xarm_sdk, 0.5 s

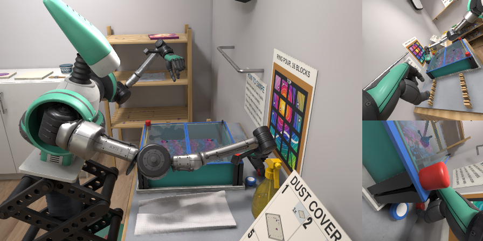R 722 -129 30, 39 10 -92, -26 97 0, 6, tips 15 32 124, 15 62 126, 7 44 67, -10 40 59, -21 40 54. L 443 389 243, 19 -43 -88, -37 80 -47, 17, tips 15 -25 125, 15 -69 125, 7 -43 74, -10 -41 66, -21 -39 59. Base. Camera 414 -1032 613, 3 92 -39, 100 -4 -2
right.set_servo_cartesian([722.0, -129.0, 29.5, -179.9, 23.6, -165.1])
right.set_gripper_position(51)
right.move_thumb(15.1, 32.2, 124.1)
right.move_index(15.2, 61.9, 125.9)
right.move_middle(6.7, 44.1, 66.6)
right.move_ring(-9.6, 40.3, 58.6)
right.move_little(-21.2, 39.7, 53.7)
left.set_servo_cartesian([442.9, 388.5, 242.7, -152.0, -0.3, -155.2])
left.set_gripper_position(146)
left.move_thumb(15.5, -24.7, 124.6)
left.move_index(15.0, -69.1, 124.9)
left.move_middle(6.6, -43.2, 74.1)
left.move_ring(-9.6, -40.5, 65.6)
left.move_little(-21.4, -38.9, 59.3)
base.move(0.0, 0.0, 0.0)

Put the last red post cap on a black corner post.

right.set_servo_cartesian([701.4, -72.5, 117.0, -179.9, 23.3, -161.6])
right.set_gripper_position(0)
right.move_thumb(16.1, 40.1, 122.2)
right.move_index(17.2, 51.9, 123.1)
right.move_middle(6.8, 45.2, 63.0)
right.move_ring(-9.7, 43.1, 56.0)
right.move_little(-21.2, 40.7, 51.7)
left.set_servo_cartesian([443.0, 388.5, 242.8, -152.0, -0.3, -155.2])
left.set_gripper_position(149)
left.move_thumb(15.4, -24.6, 124.6)
left.move_index(14.9, -68.8, 124.8)
left.move_middle(6.6, -43.3, 74.3)
left.move_ring(-9.6, -40.5, 65.7)
left.move_little(-21.0, -39.0, 58.6)
base.move(0.0, -0.1, 0.0)
